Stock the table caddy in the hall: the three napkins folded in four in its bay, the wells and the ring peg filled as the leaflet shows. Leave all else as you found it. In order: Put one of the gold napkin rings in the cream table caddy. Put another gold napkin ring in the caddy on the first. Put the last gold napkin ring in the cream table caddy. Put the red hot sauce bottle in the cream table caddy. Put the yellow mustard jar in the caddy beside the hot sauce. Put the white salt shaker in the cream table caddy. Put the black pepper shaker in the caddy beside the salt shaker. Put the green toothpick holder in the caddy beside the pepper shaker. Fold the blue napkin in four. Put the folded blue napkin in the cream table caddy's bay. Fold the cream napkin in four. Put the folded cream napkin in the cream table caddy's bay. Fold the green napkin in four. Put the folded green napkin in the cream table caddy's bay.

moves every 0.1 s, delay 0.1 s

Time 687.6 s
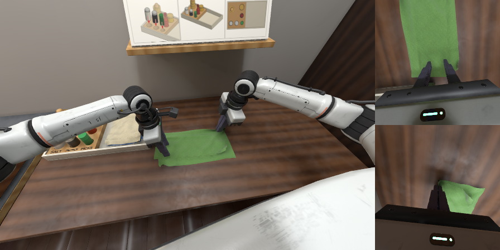C549 R536622347487598512515514402002e607557297 L478622321517598502515499401040e409551271 E481549

L501503500
L500503500
L500503501
L500503501500500500494
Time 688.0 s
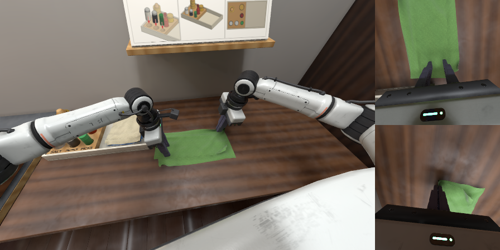C549 R536622347487598512515514402002e607557297 L479624321517598502515499401035e410551271 E481549

L501504500
hold
hold
L500503499500500500495
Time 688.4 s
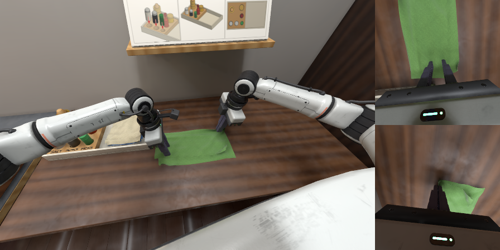C549 R536622347487598513515514402002e607557297 L479624321517598502515500401029e410552271 E481549

hold
hold
hold
L500503500500500500495
hold
